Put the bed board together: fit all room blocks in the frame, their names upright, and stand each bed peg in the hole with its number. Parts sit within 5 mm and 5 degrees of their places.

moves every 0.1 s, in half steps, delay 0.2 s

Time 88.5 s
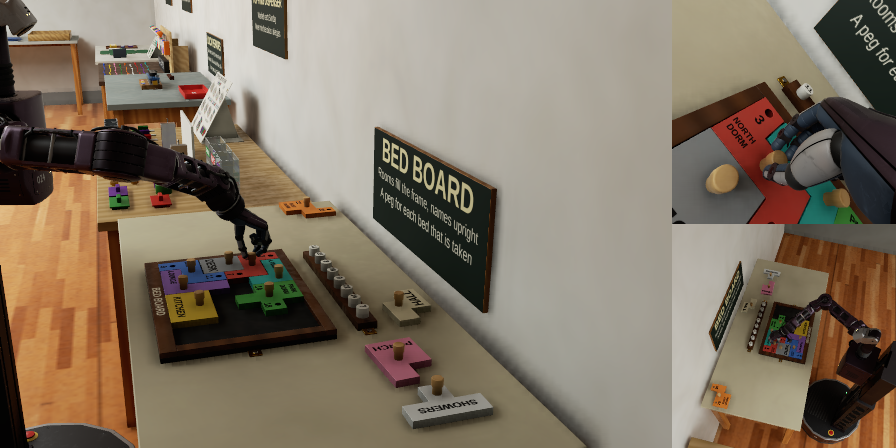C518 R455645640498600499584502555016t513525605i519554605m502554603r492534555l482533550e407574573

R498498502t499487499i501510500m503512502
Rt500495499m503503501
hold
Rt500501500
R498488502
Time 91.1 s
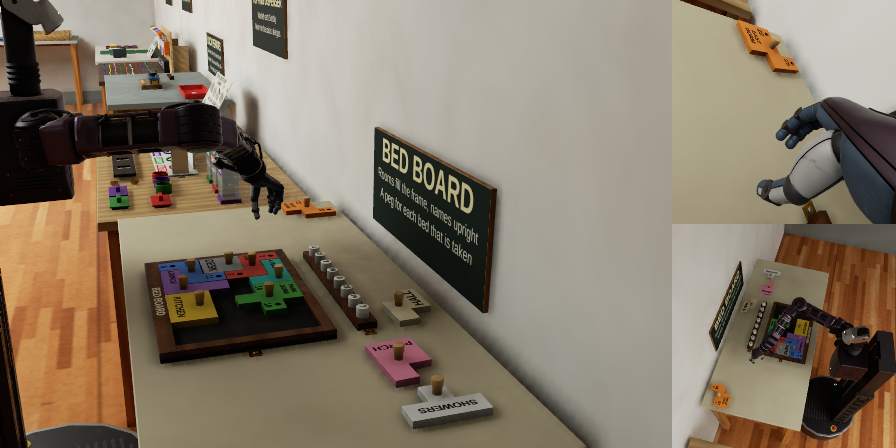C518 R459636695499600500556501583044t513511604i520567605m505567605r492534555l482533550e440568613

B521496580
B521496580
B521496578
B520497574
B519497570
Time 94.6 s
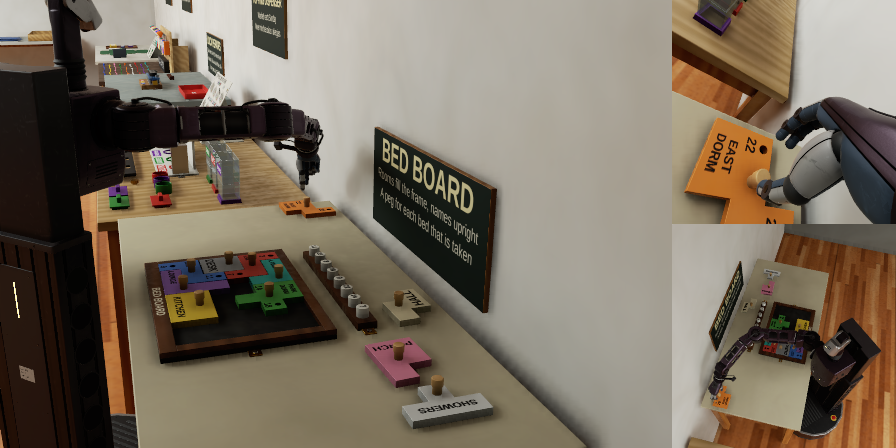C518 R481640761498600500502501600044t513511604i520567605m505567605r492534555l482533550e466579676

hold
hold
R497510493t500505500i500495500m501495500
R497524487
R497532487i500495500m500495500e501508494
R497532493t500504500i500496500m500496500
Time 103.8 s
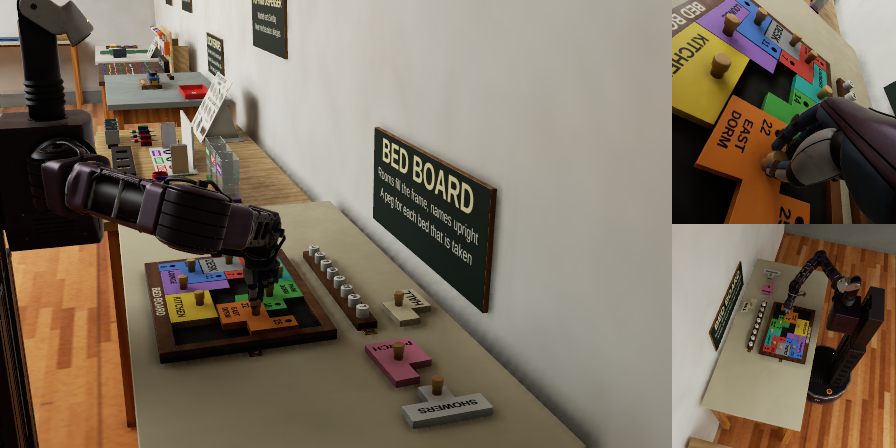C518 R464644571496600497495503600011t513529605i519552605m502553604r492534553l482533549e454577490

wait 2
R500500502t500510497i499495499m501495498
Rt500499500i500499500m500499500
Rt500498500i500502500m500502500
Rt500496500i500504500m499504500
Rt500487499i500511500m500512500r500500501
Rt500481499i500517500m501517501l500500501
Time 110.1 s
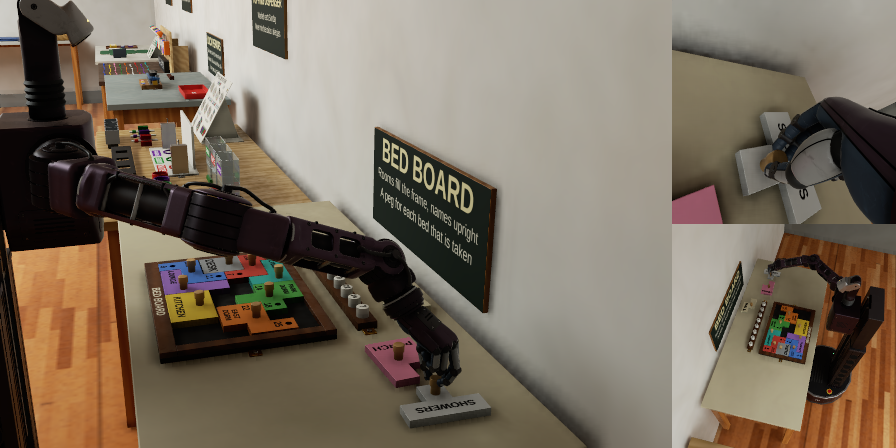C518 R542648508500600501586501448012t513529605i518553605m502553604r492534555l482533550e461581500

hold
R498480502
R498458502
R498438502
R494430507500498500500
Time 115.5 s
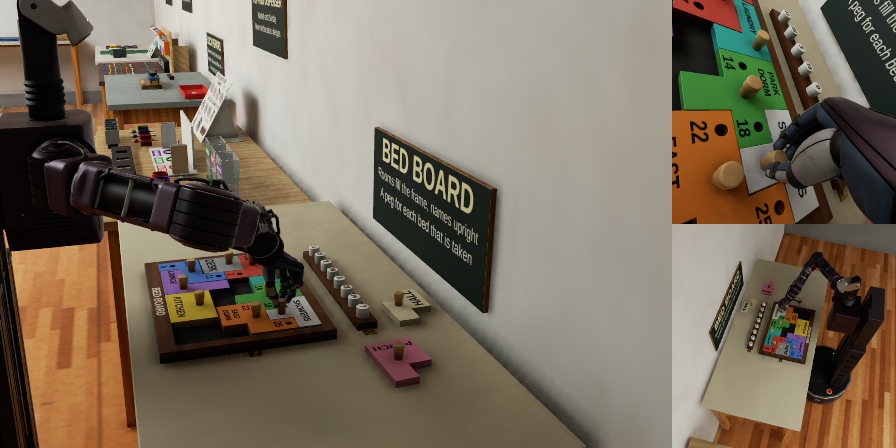C518 R476645576501600495551504586013t512528605i518554604m502553604r492534555l482533550e458577495

Rt500480499i500518501m500518501
Rt500484499i501514501m502514501
Rt500490499i502506500m503506500
Ri502499500m502499500
hold
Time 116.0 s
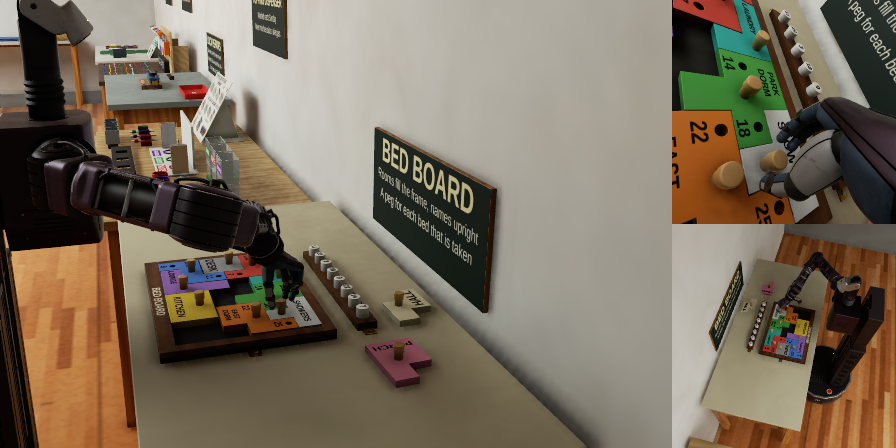C518 R476645576501600495551504586046t512511605i518569605m503569605r492534555l482533550e458577495

R498496500m501500500
R498482500502500500500m501500500
R502466502506502501500
R513460505506508501500
R527464508506518501500
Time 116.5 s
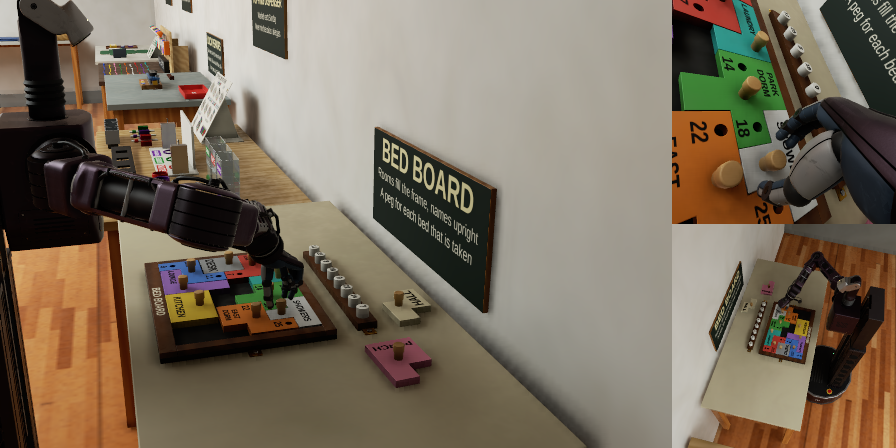C518 R476643575500600496551503586045t512511604i520568605m505568605r492534555l482533550e457576493

R544476512504532501500
R560488515502542500500
R567496519500548500500e524502538
R569498519500550500500e527500547
R571498520500552500500e528502551
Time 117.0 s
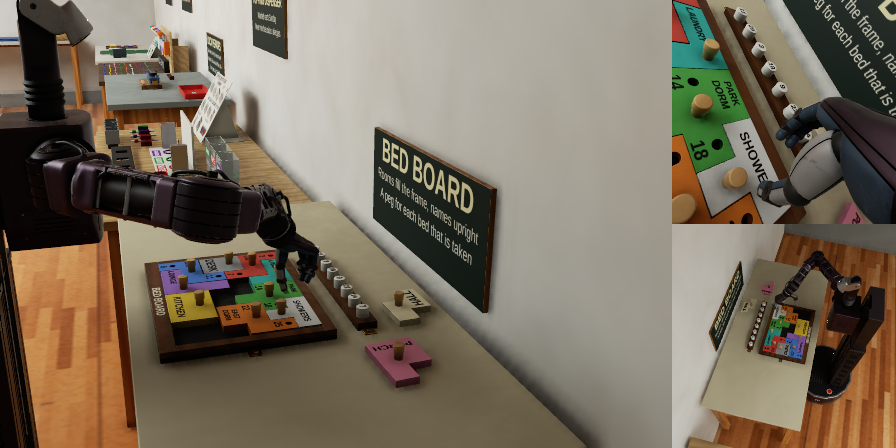C518 R487636578499600500571501570045t512511604i520568605m506568605r492534555l482533550e460575498

R571498520500552498500e527502555
R571498520500552498500
R571500520498552498500
R571500520498552500500
R571498520500550500500
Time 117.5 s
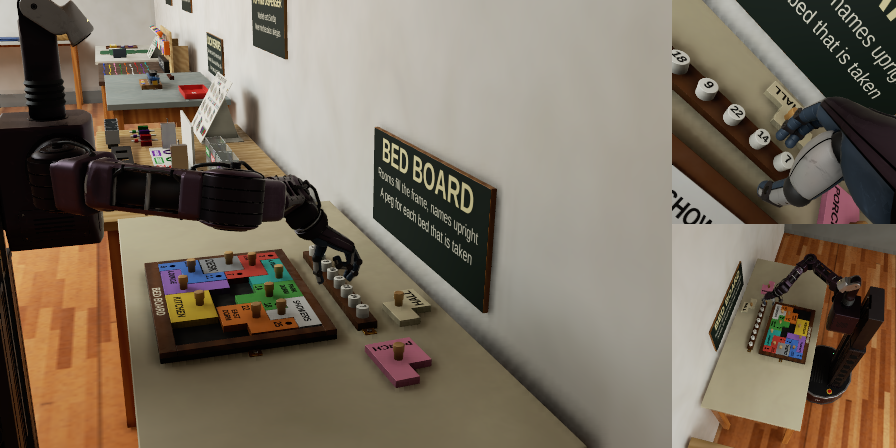C518 R506636583499600501595501530045t512511604i520568605m506568605r492534555l482533550e467576514

R571500520500550498500
R572502518498550498500
R566504519498548498500e507506590
R556510516498542498500e502496593
R543514511498532498500
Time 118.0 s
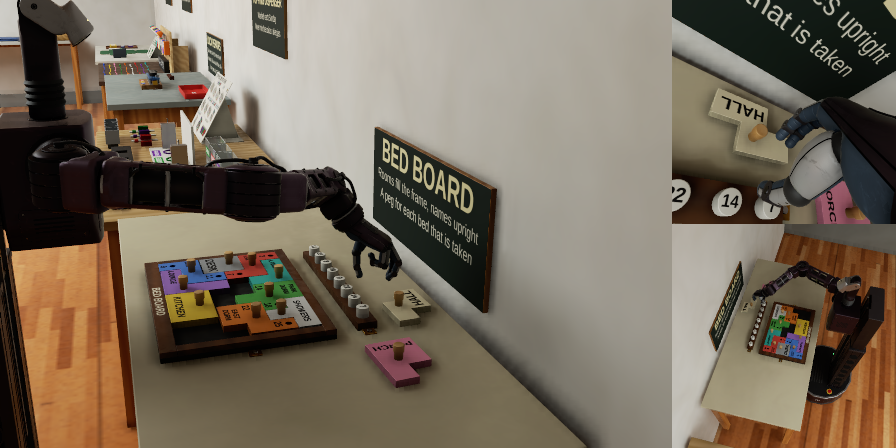C518 R526637588499600501599501484045t512511604i520568605m506568605r492534555l482533550e470578535

R525516508500520498500
R509514504
hold
hold
hold
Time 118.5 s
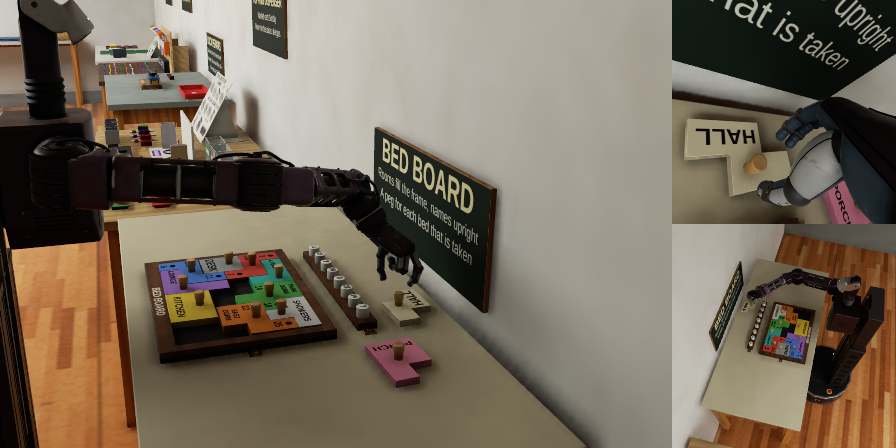C518 R534640590500600501593501464045t512511604i520568605m506568605r492534555l482533550e470580546

R499514506t500505500i500495500m500495500
R498528510
R498534508t500505500i500495500
R497532503t500504500i500495500m500496500
R496520501t500504500m500496500
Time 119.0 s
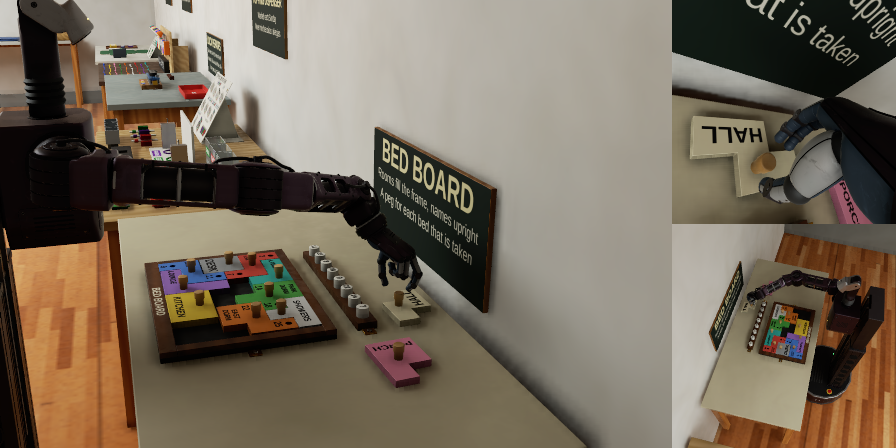C518 R534645591500600501593500464035t512515604i520563605m506563605r492534555l482533550e469583549

Rt500499500i500499500m500500501
Rt501506499i500497499m500498499
Rt500502500i500499500m500499500
Rt501504500i498495500m498494500
Rt500509501i499494499m498493499
Rt501511500i499491498m498491497
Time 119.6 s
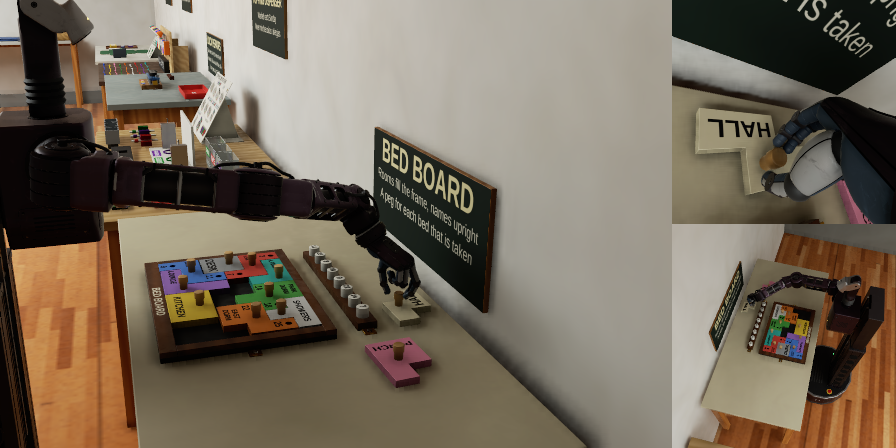C518 R534648591500600501593500464026t513520604i520558605m505559605r492534555l482533550e469585549

Rt501513499i499491497m500491496
Rt502516496i499491497m500491496
Rt502519495i499491497m501491496
Rt501520494
Rt500520493m501491495
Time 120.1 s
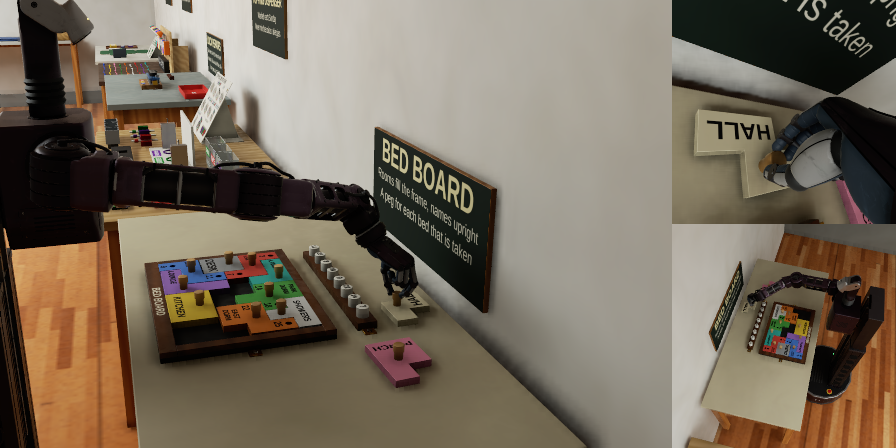C518 R534648591500600501593501464012t513527605i518552604m503551603r492534555l482533550e469585549

Ri499490496
hold
hold
R498480502
R498458502
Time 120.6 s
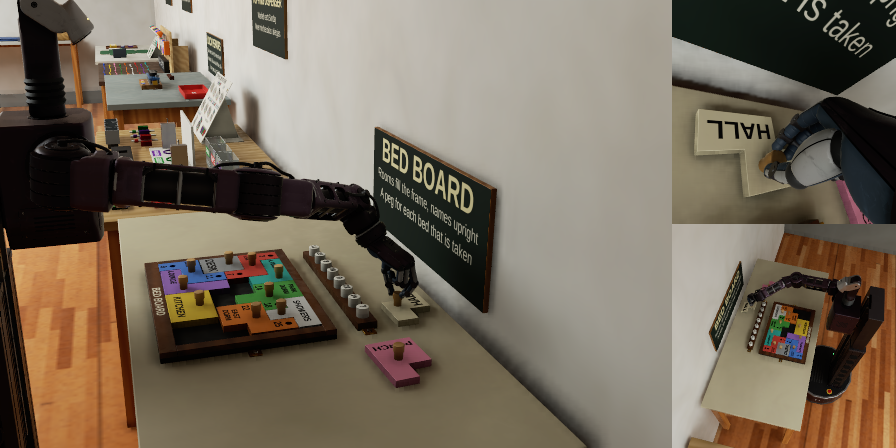C518 R534648591500600501593501464012t513528605i519552604m504552603r492534555l482533550e469585549

R498436502
R493430503500496500500
R483442504500484500500e506458471
R472462504500472500500
R462478506500460500500
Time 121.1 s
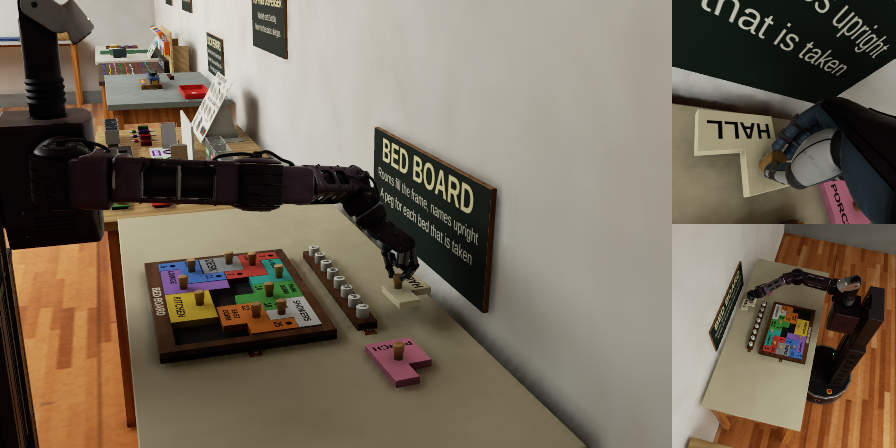C518 R533635592500600501594500466012t513528605i519552604m504552603r492534555l482533550e470576544

R455486509500452500500
R449492509500446500500
R449496509500446500500
R449498507500446500500e496492454
R451498508500446502500
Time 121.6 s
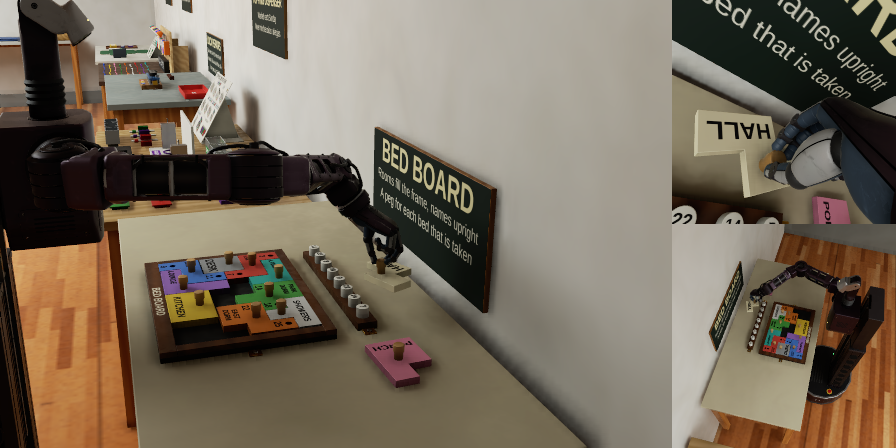C518 R523631593500600501600500507012t513528605i519552604m504552603r492534555l482533550e470573529

R449498509500446502500
R451498510500446500500
R449498509500446500500
R449498507500446500500
R449498509500446500500e493490476
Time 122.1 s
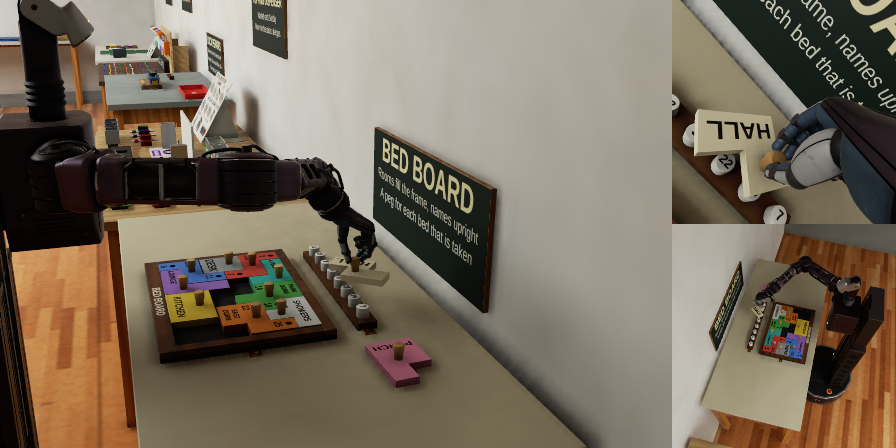C518 R510631595500600500584500554012t513528605i519552604m504552603r492534555l482533550e468572519

R451498510500446500500
R451498510500446502500
R449500507500446502500
R449500507500446500500
R449500509500446500500
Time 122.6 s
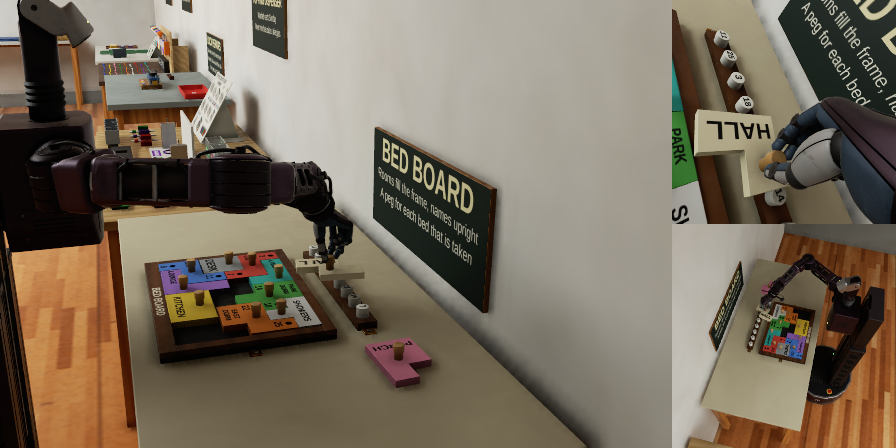C518 R497631597499600500549501587012t513528605i519552604m504552603r492534555l482533550e467571514

R449500509500446500500
R449498509500446500500
R449498507500446500500
R449498509500444500500e504514511
R449500509500444500500e506512520
